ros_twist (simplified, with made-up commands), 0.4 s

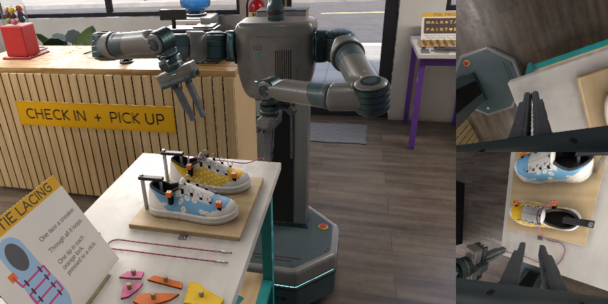R 499 -185 1062, 0 36 -93, 1 -93 -36, 28. L 374 25 861, 1 -4 -100, 98 -17 1, 5. Base. Camera 1765 306 1574, -86 -27 -43, -27 96 -6

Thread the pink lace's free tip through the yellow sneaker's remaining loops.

right_twist: {linear: {x: 0.000, y: 0.000, z: 0.000}, angular: {x: 0.00, y: 0.00, z: 0.00}}
right_gripper: {position: 0.028}
left_twist: {linear: {x: 0.073, y: -0.059, z: 0.180}, angular: {x: -0.58, y: -0.23, z: -1.10}}
left_gripper: {position: 0.000}
cmd_vel: {linear: {x: 0.000, y: 0.000}, angular: {z: 0.000}}
